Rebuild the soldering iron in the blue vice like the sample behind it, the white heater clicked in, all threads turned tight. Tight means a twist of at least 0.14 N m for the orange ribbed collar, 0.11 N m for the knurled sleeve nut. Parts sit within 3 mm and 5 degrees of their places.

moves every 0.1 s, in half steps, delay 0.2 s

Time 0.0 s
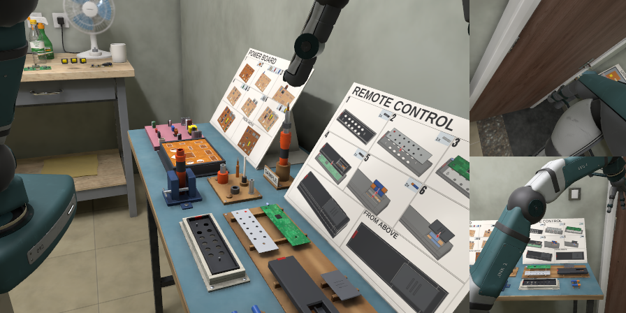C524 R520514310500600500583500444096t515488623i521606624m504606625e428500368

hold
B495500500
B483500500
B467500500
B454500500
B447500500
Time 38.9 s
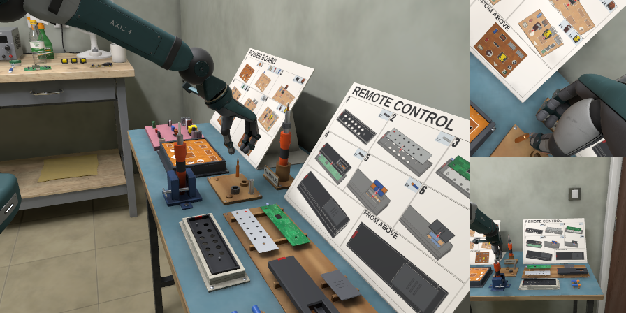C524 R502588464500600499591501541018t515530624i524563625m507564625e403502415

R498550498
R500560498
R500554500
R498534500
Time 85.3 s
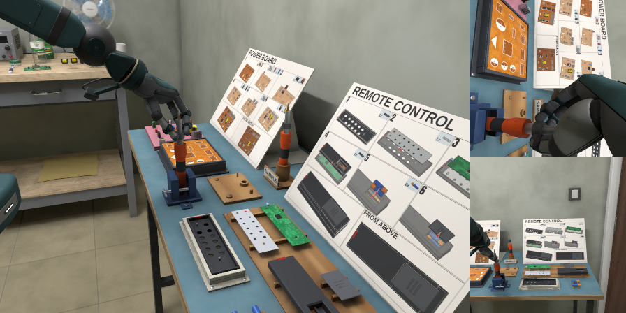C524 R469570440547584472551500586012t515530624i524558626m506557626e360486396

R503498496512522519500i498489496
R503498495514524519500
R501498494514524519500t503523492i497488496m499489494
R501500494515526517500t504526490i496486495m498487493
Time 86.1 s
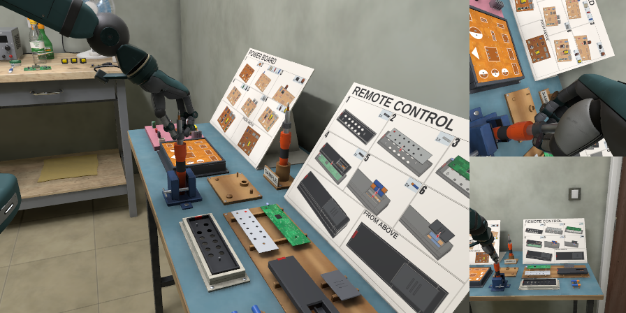C524 R469570440520596479574500568010t511532623i524557625m506558625e364487398

R502498492516526511500
R502498492516526511500
R500498492516526510500
R499498494517528508500t511525489i495482492m500487493
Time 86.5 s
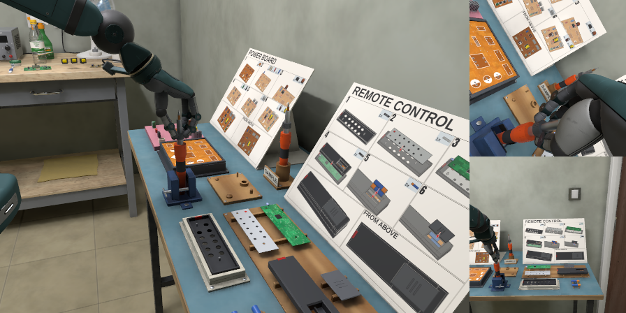C524 R470570440508599488585500552009t510534623i525558625m505557624e366487398

R499498494517528508500
R499500494517526508500
R499500496517526506500t513524490i495481492
R497500493517526506500
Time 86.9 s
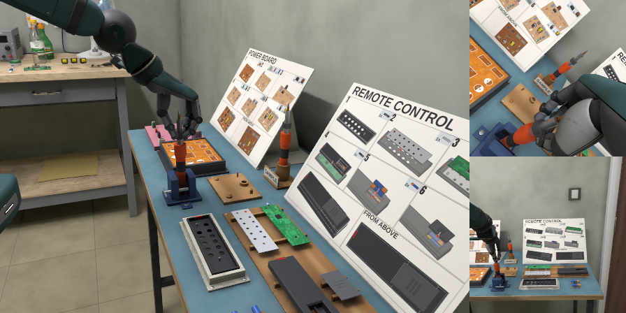C524 R470570439500600499594500535007t509535622i525558625m504556624e366487398

R497500495518526504500
R497500495520528504500t514524490i493481491m501488494
R497500495520526502500
R499500496518526502500t514524490i493479490
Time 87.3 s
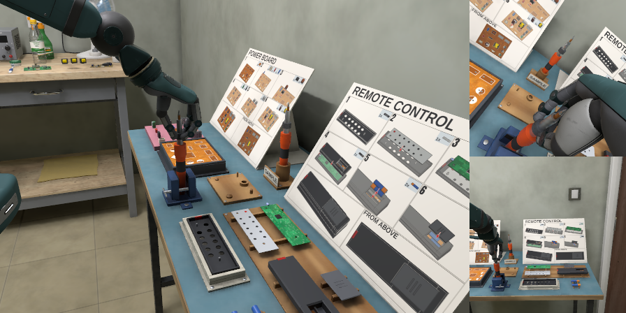C524 R469570439498599513599500516006t510536622i527558625m504555624e364487397

R496500497520526500500
R495500497520526500500
R494500499521524498500i503478491m499490495
R494502499521524496500
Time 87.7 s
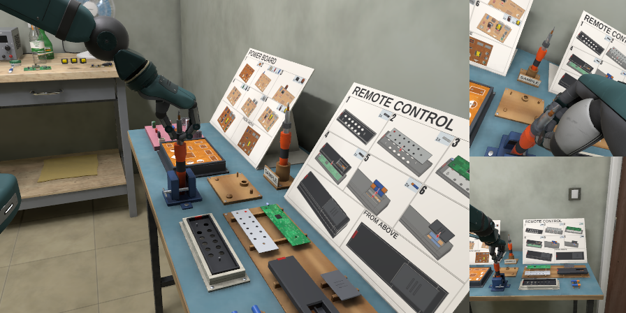C524 R470570438501596527600500497007t511536622i517561626m506554624e362487396

R496502501517518497500
R497498505509510498500t512521491i494476489m500495497
R501498506502502498500t512520491i492475488
hold
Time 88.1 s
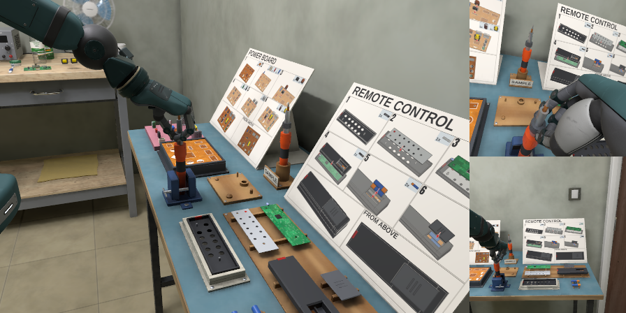C524 R469571438507592539598500482000t512538622i530560626m505546620e360486396

Rt514520491i488475488
Rt507510497i498485495m500499500
Rt500501500i507496499m500500501
Rt500498500i506500499m500503500
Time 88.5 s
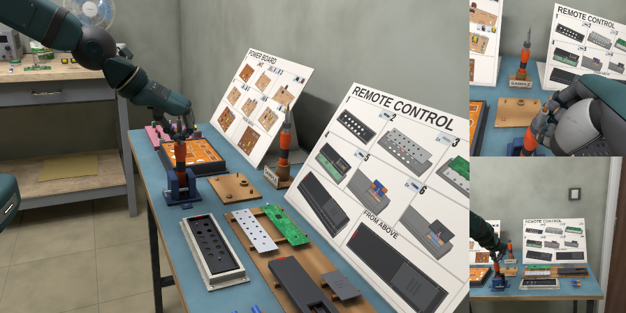C524 R469571438507592539598500482001t513538622i523562626m506546620e360486396

Rt500496500i503502499m500505500
Rt502489501i501509499m501516502
Rt503486502i497509500m501521505
R501498504t503490502i497506500m501526507
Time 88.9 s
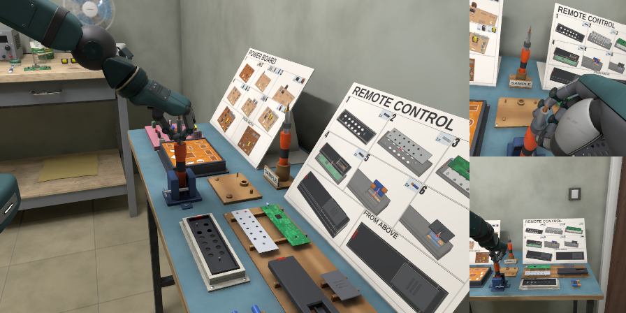C524 R469571438507592539598500482008t512533622i530565625m505548618e360486396

Rt502497501i495501500m501527507
Ri496498500m501522506
Rm500501501
R502498502496494501500t500502500i498497500m500496500
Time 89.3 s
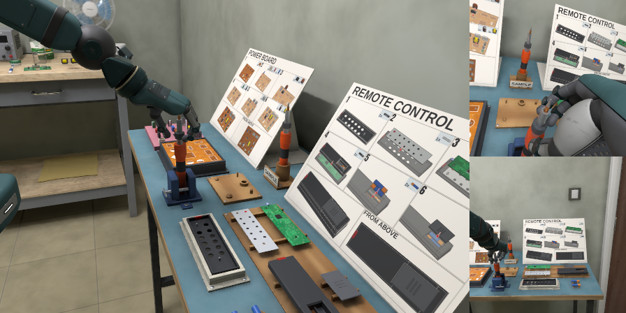C524 R469571439507592539598500482033t515524624i526570625m506574625e360486396

R507498507485484503500i499500500m500498499
R509498508479476502500t501509498i499496499m500498498
R505498505477474501500t500501500i500499500m500495500
R501498504477474501500m500496500
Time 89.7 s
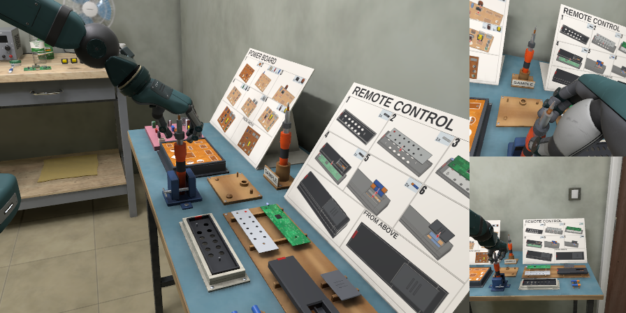C524 R470571439503594533599500490030t515526624i524568625m507574625e362487397

R503496505478472499500t500496501m500496501
R501498504480472498500t500500501i500499500m500499500
R499500504480472498500t501510498i499495499m500495499
R499500504480472496500t500500501i501500500m500497500
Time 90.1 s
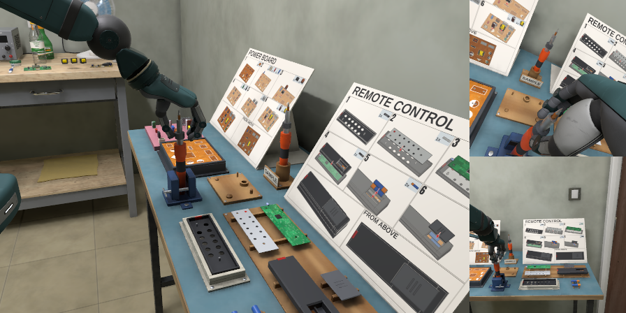C524 R470570439498598517600500510026t515527624i524567625m506570625e365487398

R501500504480472496500t500498500i500501500m500498500
R501498504483472494500
R499500506483472494500
R497498505483472492500
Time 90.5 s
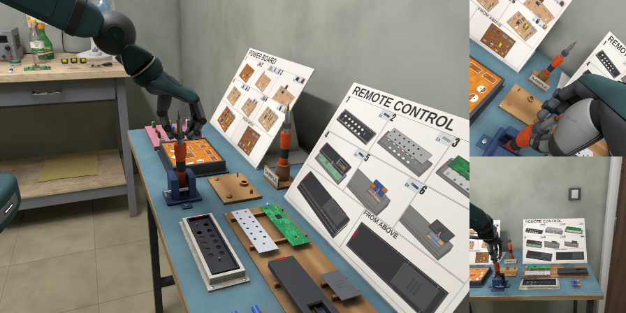C524 R470570439499600502595500530023t515528625i524566625m506567625e366487398

R497500504484472490500
R498500502484472490500
R497500504482472490500
R497500504482472488500
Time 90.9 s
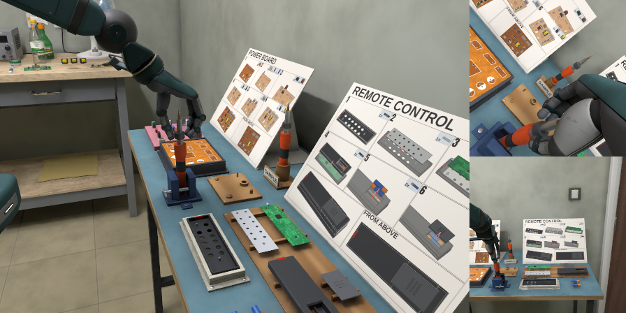C524 R470570440507599488586500552025t515527624i523567625m506567625e366487398

R497500504484472487500
R495500503484472487500
R495502503482472486500
R496502501483474484500
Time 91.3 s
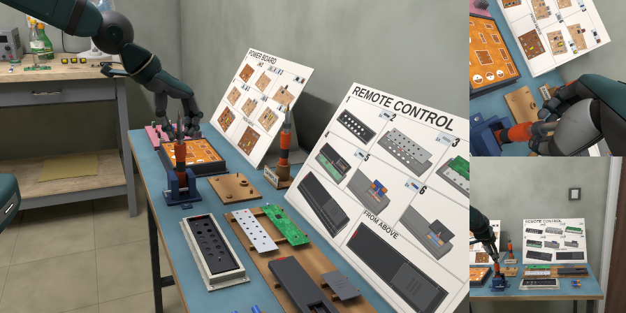C524 R470570440518596480575500566025t515527624i523567625m506567625e364487398

R496502501485474483500
R496500501489480485500
R498500502495490493500
hold
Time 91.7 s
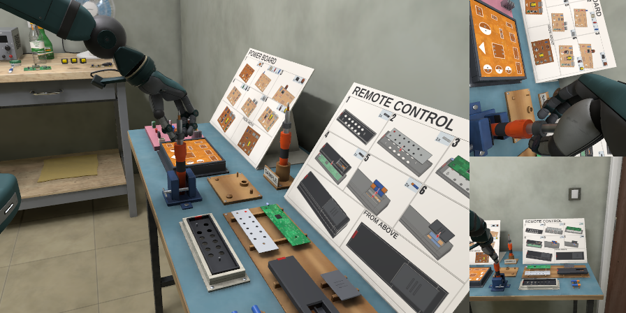C524 R470570440534590474560500580025t515527624i523567625m506567625e362487397

R500502500500500500500
Rt500505500i500496500m500495500
hold
Ri500496500
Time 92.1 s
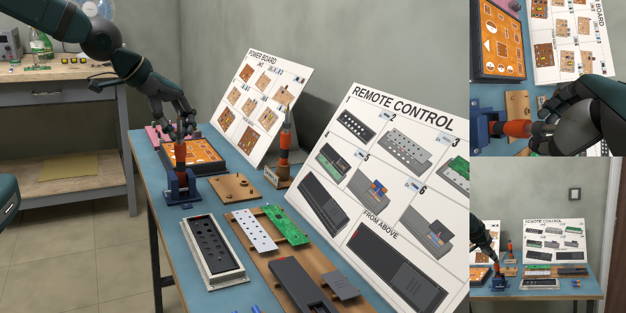C524 R470570440537589473559500581025t515527624i523567625m506567625e362487397

Rt500499500i500496500m500495500
Ri500496500m500495500
Ri500496500m500495500
Ri500501500m500495500
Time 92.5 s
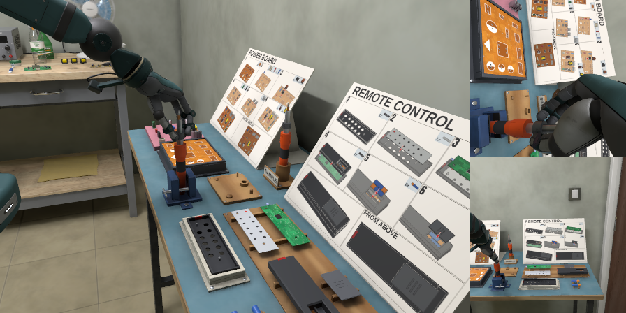C524 R470570440537589473559500581017t515529625i524562625m506560625e362487397

Rt500507499i500497499m500498499
Rt502519494i499492497m499493496
Rt502524492i498489496m499490494
R500498498503506505500t502519494i498491497m499491496
R502498498510516512500t502521493i498490497m500491496
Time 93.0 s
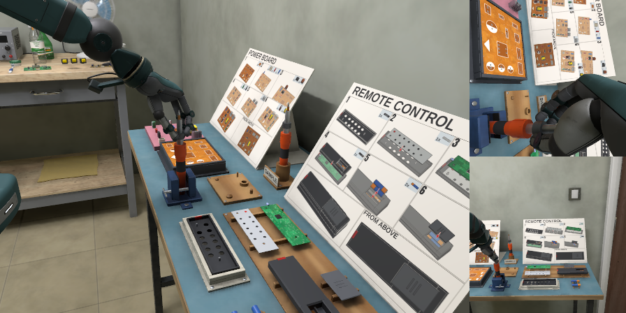C524 R470570440536589473559500581012t515531624i524559625m506557625e362487397

R503498496513524515500
R501498494515526515500
R501498494515526515500t504522492i498489496m499490495
R501498494515528515500t505524491i497487495m499487494
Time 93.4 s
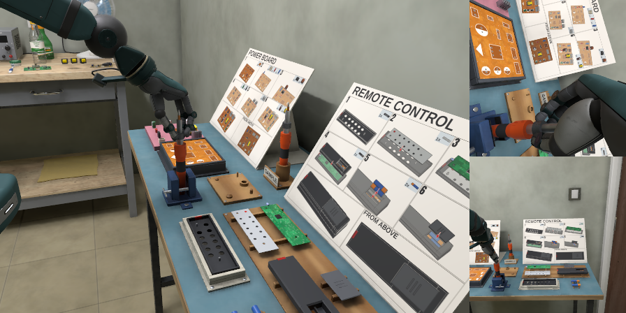C524 R470570440524594477570500572012t514532624i524559625m507558625e364487398

R500498492516528513500t506527489i497486494m498486493
R500498492516528511500t507528488i497485494m499485492
R499498494516528511500i497484493
R499498494516528510500t508528488i496481493m499484492
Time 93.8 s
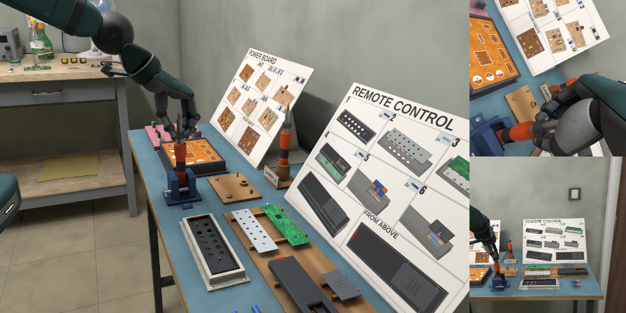C524 R470570439510598485583500556010t512534623i524560625m506557625e365487398

R499498494516528510500
R499498494517528508500
R501498494517528508500t511527488i496480491m503489494
R501498494517528506500i496478490m503495497
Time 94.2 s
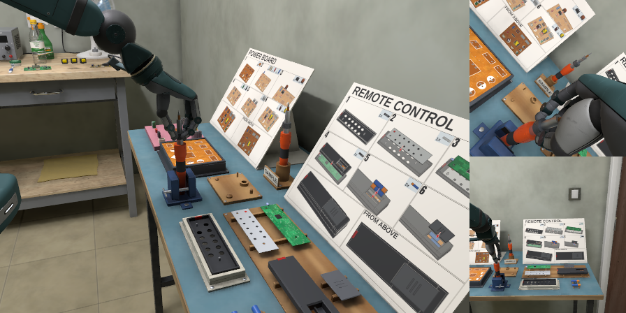C524 R469571439501600497592500538004t510536623i524561626m502550622e366487398

R499498494520528504500
R496498497520528504500
R498498500520528504500t511525489i489479490m500493497
R498498500520526502500
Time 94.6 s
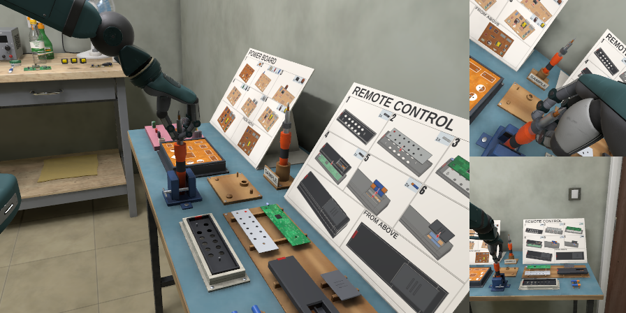C524 R469571438498599510598500519001t511538622i532558625m505551622e365487397

R498498500520526500500t513524489i488478489
R498500500520526500500
R498500502522526501500t514523490i490477490m500494498
R496500501523526499500t515523489i492474487m500498499
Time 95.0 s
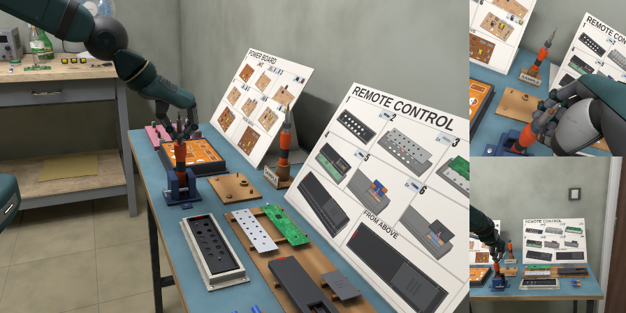C524 R469571438500597525600500499001t510539622i527561626m506548622e363487397

R496502501523526497500
R496502501524524495500t508523489i495481492m500494496
R495502503519518496500
R497502504511510498500
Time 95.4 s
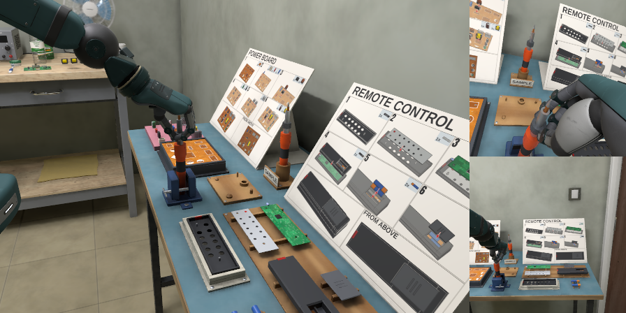C524 R469571438508591540598500481000t510540621i526562626m506549621e360486396

Rt508522490i495479492m499492497
R498500508
hold
Rt507519492i495482494m499494498
Rt505506498i497491496m500504501
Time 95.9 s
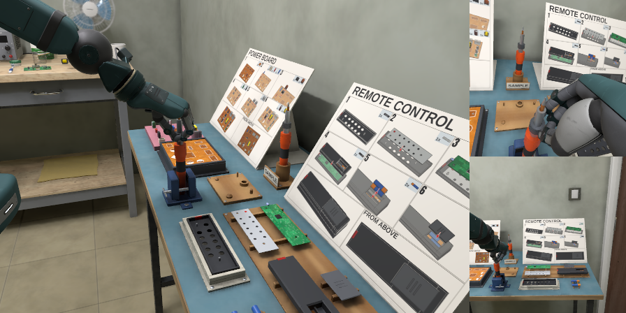C524 R469571437510589544597500476000t511541621i527562626m507549622e359486395

Rt504489502i497503499m500515503
Rt504483503i498507499m500518503
Rt505481503i499506499m501518504
Rt502488502i498505499m500519505
Rt501496501i499502500m500508502
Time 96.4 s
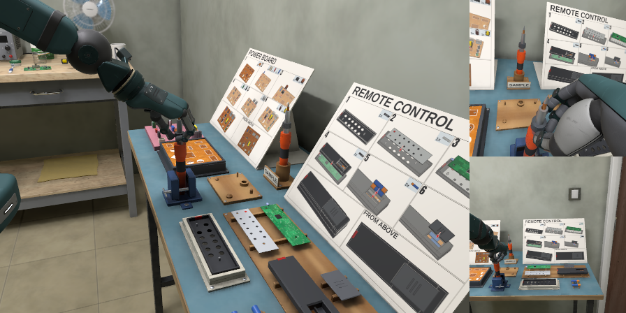C524 R468571438510589544597500476024t515527624i525568626m506564624e359486395

R500498498t500501500i499500500m500502500
R502488500494494499500m500498500
R502470502485484501500
R501456504477476501500
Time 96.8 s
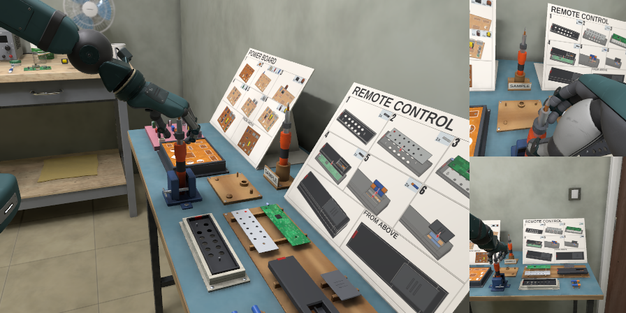C524 R469570438510590542598499478031t515524624i524570625m507571625e359486395

R501450504475474501500
R501450504477472501500
R501452506477472503500
R501452504477472503500
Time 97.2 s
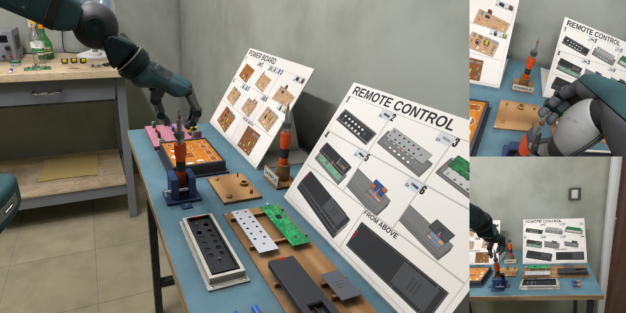C524 R469560438503596528600498497030t515524624i524570625m506570626e358486395

R497448504477472501500
R484434499480472500500t500495500i500505500m500505499
R467418491480472496500
R460414488483474494500i500504500m500504500
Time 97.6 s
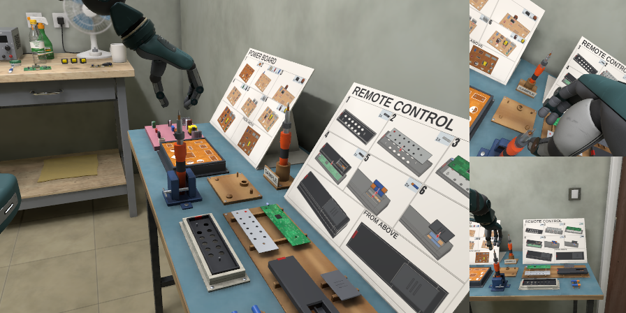C524 R467549438498599511598500518031t515524624i524570625m506570626e358486395

R462422488484478497500
R473446492490486498500t500499500
R488476498496494499500
R496494499
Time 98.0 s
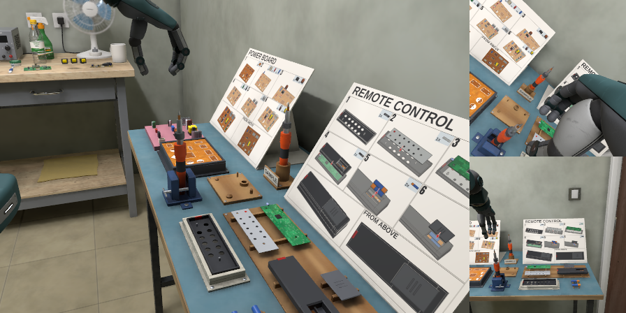C524 R460533435500600500594500533040t515520624i524574625m506574625e350487393

hold
hold
hold
hold
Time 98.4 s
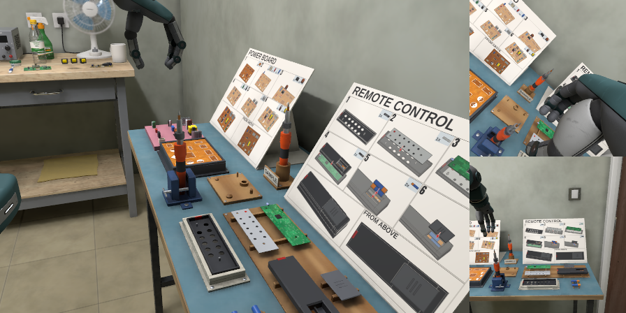C524 R460532435500600500594500533040t515519624i524574625m506574626e350487392

hold
hold
hold
hold
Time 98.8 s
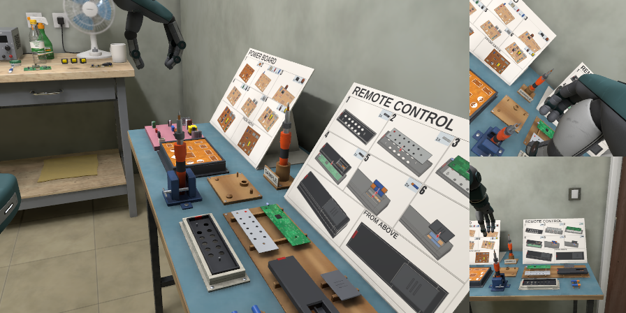C524 R460532435500600500594500533040t515519624i524574625m506574626e350487392

hold
hold
hold
hold
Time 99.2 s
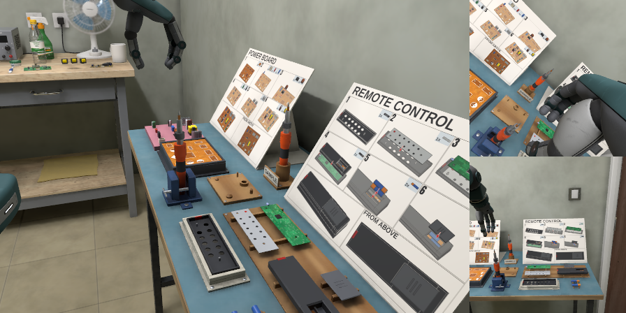C524 R460532435500600500594500533040t515519624i524574625m506574626e350487392

done
